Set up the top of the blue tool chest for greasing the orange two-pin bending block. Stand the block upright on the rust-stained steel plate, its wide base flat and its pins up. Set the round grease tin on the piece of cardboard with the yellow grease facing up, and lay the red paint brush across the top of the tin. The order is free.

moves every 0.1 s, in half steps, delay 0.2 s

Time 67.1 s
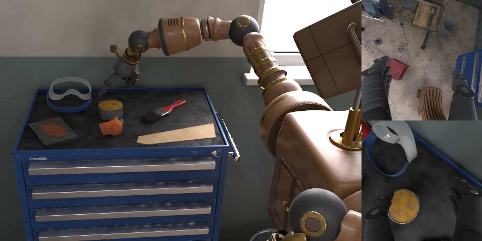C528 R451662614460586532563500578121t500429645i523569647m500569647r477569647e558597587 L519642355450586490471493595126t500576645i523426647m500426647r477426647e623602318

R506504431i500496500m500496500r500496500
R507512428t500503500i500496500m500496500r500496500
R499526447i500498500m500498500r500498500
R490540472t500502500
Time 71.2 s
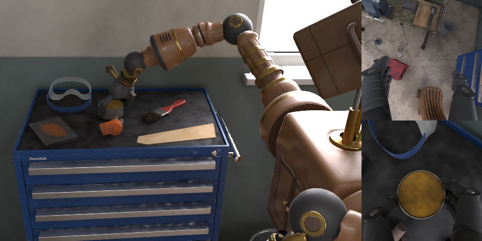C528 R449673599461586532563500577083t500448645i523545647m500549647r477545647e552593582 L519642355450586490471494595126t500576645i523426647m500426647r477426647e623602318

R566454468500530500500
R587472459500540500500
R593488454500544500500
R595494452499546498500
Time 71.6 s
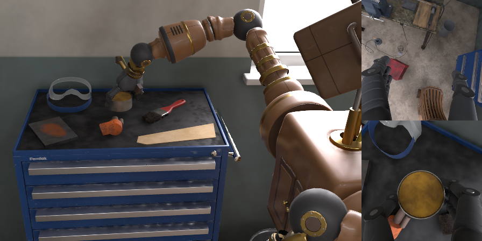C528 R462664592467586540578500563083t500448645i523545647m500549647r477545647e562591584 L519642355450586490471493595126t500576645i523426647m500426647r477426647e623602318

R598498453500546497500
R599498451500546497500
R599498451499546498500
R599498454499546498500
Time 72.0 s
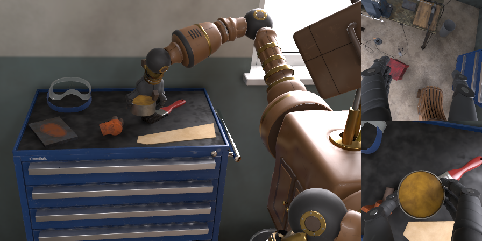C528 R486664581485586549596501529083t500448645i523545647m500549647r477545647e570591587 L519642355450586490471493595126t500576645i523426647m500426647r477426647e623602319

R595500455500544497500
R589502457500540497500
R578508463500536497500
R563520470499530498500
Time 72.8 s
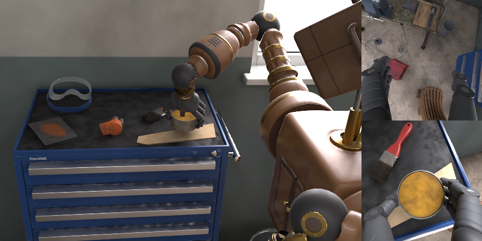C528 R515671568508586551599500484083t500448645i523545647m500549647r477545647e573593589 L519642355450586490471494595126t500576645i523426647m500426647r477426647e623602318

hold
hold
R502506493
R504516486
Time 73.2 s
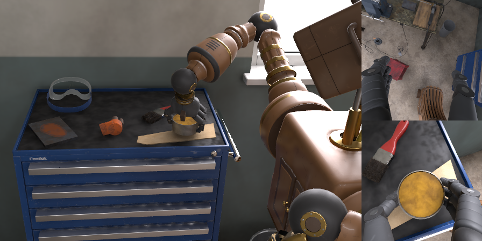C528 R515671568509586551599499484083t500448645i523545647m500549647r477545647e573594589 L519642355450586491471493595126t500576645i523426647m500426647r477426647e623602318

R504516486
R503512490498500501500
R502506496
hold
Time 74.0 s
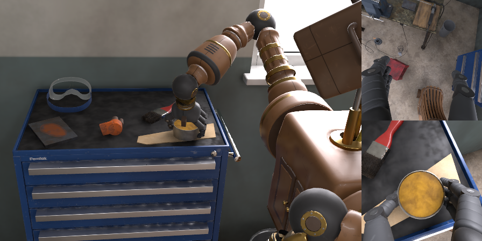C528 R516675565508586550599500484083t500448645i523545647m500549647r477545647e571591588 L519642355450586490471493595126t500576645i523426647m500426647r477426647e623602318

Rt500502504i500520501m500503503r500520501
R500500500t500486503i500541493m500515502r500545491
Rt500479500i500547487m500518500r500545488
Rt500478498i500539482m500515499r500533486
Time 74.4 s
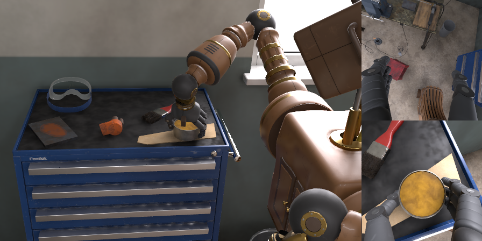C528 R515675565508586550599499484097t500443648i523571646m500558649r477573646e571591587 L519642355450586491471493595126t500576645i523426647m500426647r477426647e622602318

Rt500487498i500521487m500513498r500519488
Rt500493498i500510492r500512491
Rt500495498i500505496r500508494
R500496500t500501499m500496500
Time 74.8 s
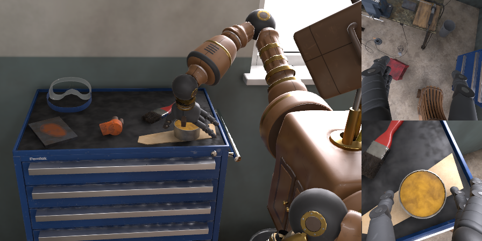C528 R515675565508586550599500484126t500427646i523600631m500573647r477599632e571591588 L519642355450586490471493595126t500576645i523426647m500426647r477426647e623602318

R499478496t500510499m500488500
R497458492
R486444501500506500500t500510499m500490499
R472442517500516500500t500508499m500490499
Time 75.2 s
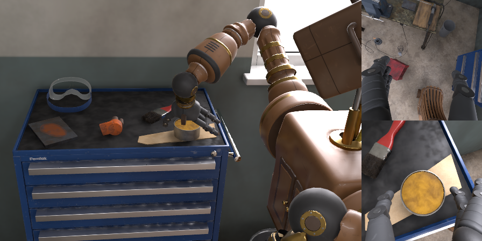C528 R515671565508586550599500484112t500434646i523602629m500564647r477603629e572585583 L519642355450586490471494595126t500576645i523426647m500426647r477426647e623602318

R453458547500526500500t500507500m500489500
R439482571500534500500t500506500m500491500
R436500580500536500500t500506500m500495500
R438504580502534499500t500507500m500497500
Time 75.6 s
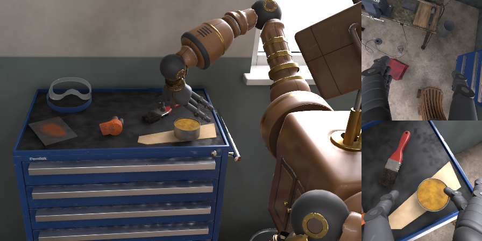C528 R506662573517586548594500466093t500442645i523602629m500552647r477603629e569581579 L519642355450586491471493595126t500576645i523426647m500426647r477426647e622603318

R445504569503530500500t500499500m500495500r500499501
R452504561502528503500t500507501i500496504m500482499r500497503
R458504554501524502500t500503500i500501500m500499500r500499500
R466506547501518502500i500501500m500499500
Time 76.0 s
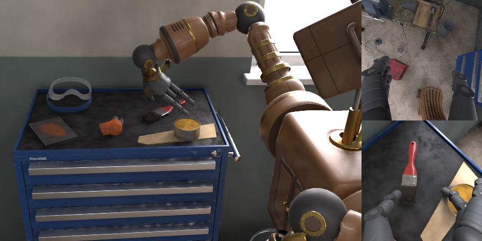C528 R493663589529586542583500444082t500445646i523602630m500545647r477602630e557584577 L519642355450586491471493595126t500576645i523426647m500426647r477426647e623603318

R480504526501510502500t500502499m500509500r500502498
R495500507
R502496499
hold
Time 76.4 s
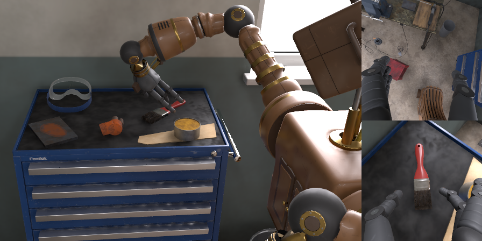C528 R488664595532586539577500437081t500449645i523602629m500548647r477600632e551586575 L519642355450586490471493595126t500576645i523426647m500426647r477426647e623602318

hold
Rr500503497
R502510503t500506500m500495500r500502498
R507528509
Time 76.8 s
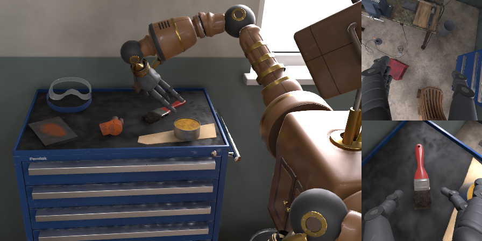C528 R488664595532586540578500437081t500450645i523602629m500549646r477601631e551586575 L519642355450586490471493595126t500576645i523426647m500426647r477426647e623602318

R511540514t500505500m500495500
R512544516t500502500m500495500
R511542514t500501500m500495500
R509536511t500501500
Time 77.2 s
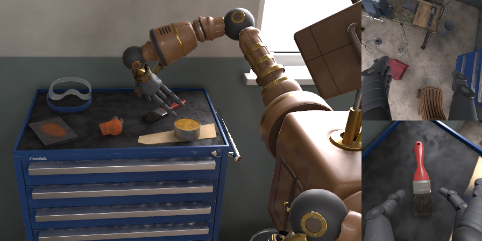C528 R490671598532586540578500437071t500455645i523602629m500544646r477600632e552591579 L519642355450586491471493595126t500576645i523426647m500426647r477426647e623602318

R506530508t500504500
R505524506t500505500i500499501m500492500r500502498
R505516503t500503500i500501500m500499500r500503497
Rt500505500i500499501m500493500r500502498
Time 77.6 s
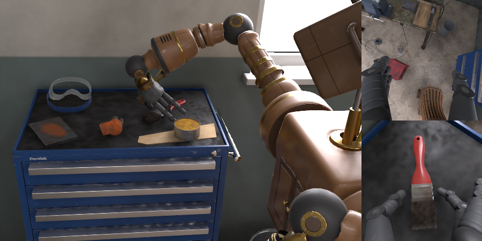C528 R492679600532586540578500437062t500458645i523602629m500537647r477600632e552595582 L519642355450586491471493595126t500576645i523426647m500426647r477426647e623602318

R501502502t500501500i500501500m500503500r500504496
Rm500504500r500503497
Rm500505500r500503498
Rt500505500i500501499m500496500r500503497
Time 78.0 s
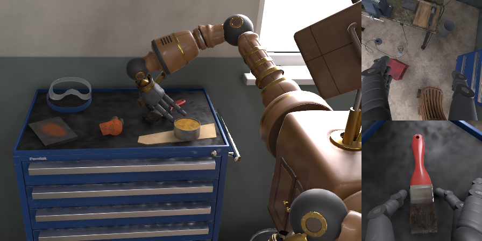C528 R492679600532586540578500437060t500459645i523602630m500537646r477599632e552595583 L519642355450586491471493595126t500576645i523426647m500426647r477426647e623602318

hold
hold
Rt500505500m500495500
R500502500t500505500m500495500
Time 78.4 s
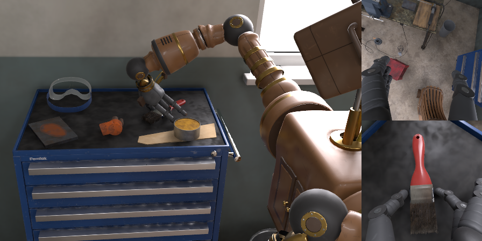C528 R492679600532586540578500437055t500462645i523603629m500535646r477602630e552595583 L519642355450586491471493595126t500576645i523426647m500426647r477426647e623602318

Rt500505500
Rt500505500m500495500
Rt500505500m500495500
Rt500505500
Rt500504499i500499501m500495499
Rt500510498i500495504m500485496r500496503
Rt500517496i500494505m500475493r500494505
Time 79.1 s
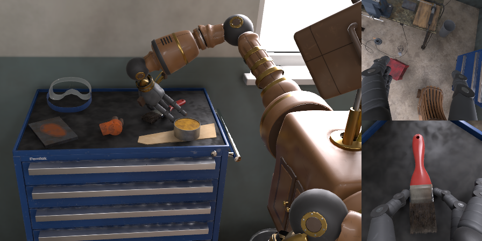C528 R492679600532586540578500437048t500465645i523602629m500531646r477602629e552595583 L519642355450586491471493595126t500576645i523426647m500426647r477426647e623602318

Rt500518496i500494505m500474492r500494505
Rt500519495i500494505m500474492r500494505
Ri500494505r500494505
Ri500493505r500493505
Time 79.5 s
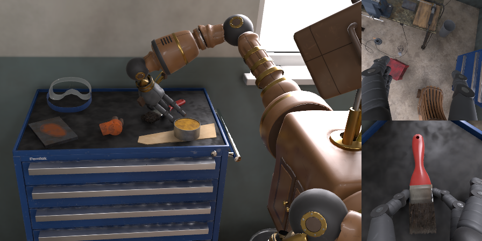C528 R492679600532586540578501437045t500466645i523596634m500528646r477596634e552595583 L519642355450586491471493595126t500576645i523426647m500426647r477426647e623602318

Ri500493504r500493504
Ri500494504r500493504
R501494502i500494504r500493504
R501478502i500493504r500493504
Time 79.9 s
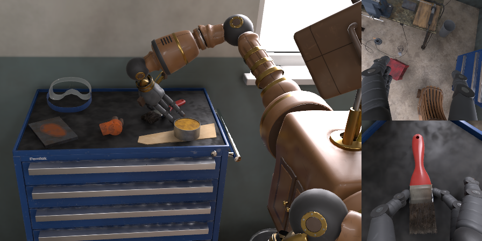C528 R492679600532586540578500437045t500466645i523588640m500529646r477592637e552595583 L519642355450586491471493595126t500576645i523426647m500426647r477426647e623602318

R498456501i500496502r500493504
R500436500r500493504
R505428491500510500500i500498501
R511432478500524500500r500494503
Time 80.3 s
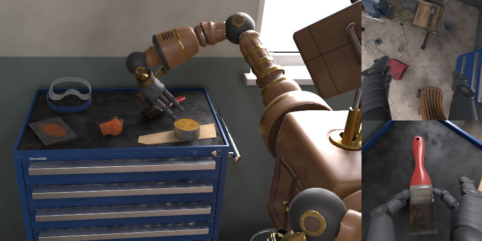C528 R492668600532586539577500436045t500466645i523583643m500529646r477583642e555592582 L519642355450586490471493595126t500576645i523426647m500426647r477426647e623602318

R515448470500536500500
R517472466502542499500
R517488466500544497500
R518496465499546498500
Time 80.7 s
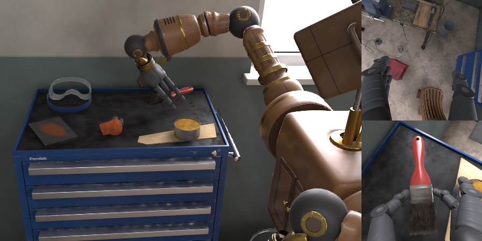C528 R495659594541586531560501420045t500466645i523581644m500529646r477579644e555587578 L519642355450586490471493595126t500576645i523426647m500426647r477426647e623602318

R521496465500546500500
R521496465500544500500
R521496465500544500500
R518496465500546500500
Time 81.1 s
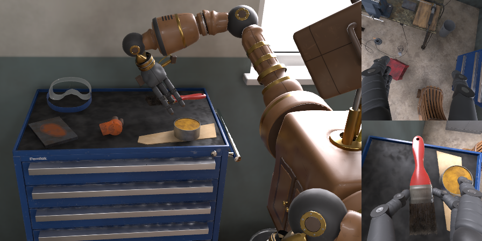C528 R500658586549586515529500404045t500466645i523581644m500529646r477578645e555587578 L519642355450586490471493595126t500576645i523426647m500426647r477426647e623602318

R518496465499546498500
R521496465497544500500
R522496467500542500500
R519496469500540500500
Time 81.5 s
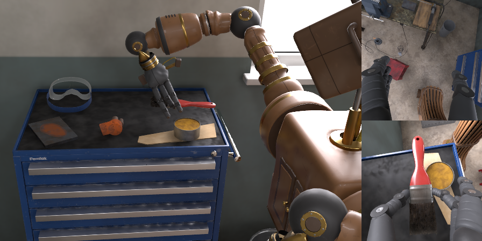C528 R504658578551586497495500400045t500466645i523581644m500529646r477578645e558589581 L519642355450586491471493595126t500576645i523426647m500426647r477426647e623602318

R518502471500538500500
R514512473499534498500
R511524481499526498500
R507538489500514500500
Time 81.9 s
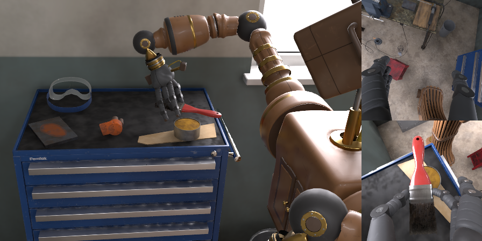C528 R508659570548586482464500407045t500466645i523581644m500529646r477578645e564594587 L519642355450586491471493595126t500576645i523426647m500426647r477426647e623602318

R503534495500506500500
R502516499
hold
hold
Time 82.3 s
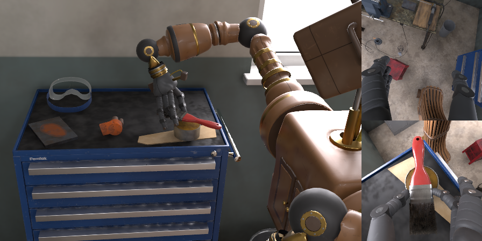C528 R509665570547586480460501409045t500466645i523581644m500529646r477578645e565600591 L519642355450586490471493595126t500576645i523426647m500426647r477426647e623602318

hold
R500508500498500497500
R500516497496500495500
R500518497496500495500
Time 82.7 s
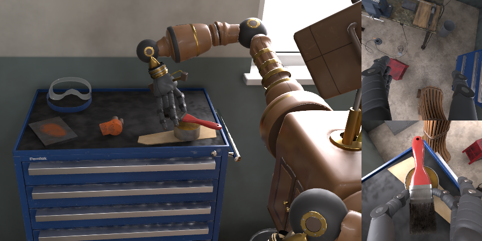C528 R509666569548585479460500409045t500466645i523581644m500529646r477578645e565600591 L519642355450586490471493595126t500576645i523426647m500426647r477426647e623602318

R500514500
hold
hold
hold
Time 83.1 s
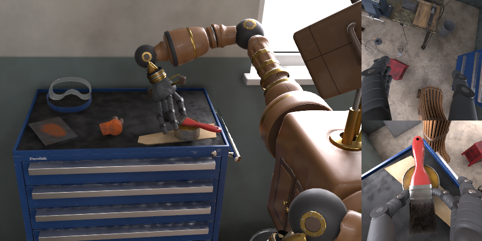C528 R509669569550584478460500409045t500466645i523581644m500529646r477578645e563601591 L519642355450586490471493595126t500576645i523426647m500426647r477426647e623602318

R500500500t500509499m500486497
Rt500499500m500499500
Rt500498500m500501500
Rt500497500m500503500
Rt500497500m500503500
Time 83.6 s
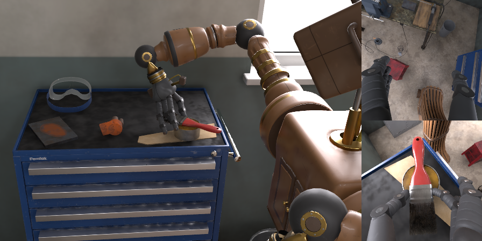C528 R509669569550584478460500409048t500465645i523581644m500530647r477578645e563601591 L519642355450586490471493595126t500576645i523426647m500426647r477426647e623602318

Rt500492500i500506497m500509500r500507497
Rt500486500i500513492m500516500r500515492
Rt500489500i500516489m500514500r500516490
Ri500514490r500513491
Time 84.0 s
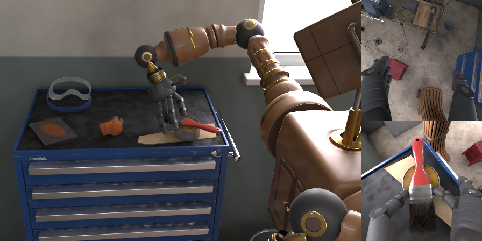C528 R509669569550584478460500409062t500458645i523586642m500538647r477584642e563601591 L519642355450586490471493595126t500576645i523426647m500426647r477426647e623602318

Ri500511492r500511492
hold
Rt500499500i500503497r500505496
R497488500i500501499r500502498
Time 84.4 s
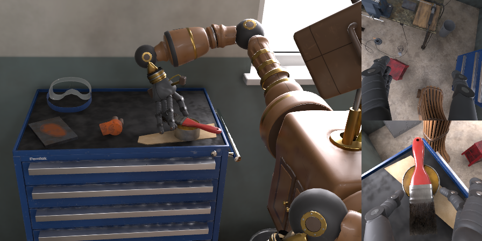C528 R509669569550584478460500409077t500452645i523600631m500547647r477599632e563601591 L519642355450586490471493595126t500576645i523426647m500426647r477426647e623602318

R494468502i500503497
R484450505500504500500i500503497
R468440508498512501500i500504496
R451438509496524501500
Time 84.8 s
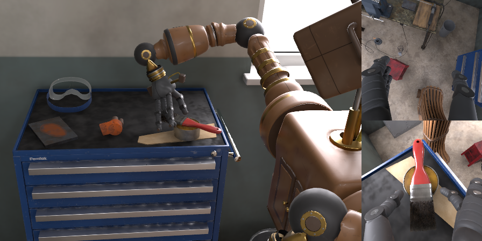C528 R508664570549584477459500409078t500451645i523600632m500547647r477602630e562596588 L519642355450586490471493595126t500576645i523426647m500426647r477426647e623602318

R435442511493536501500
R424454514490544503500
R420470512491546505500
R422488511491548505500
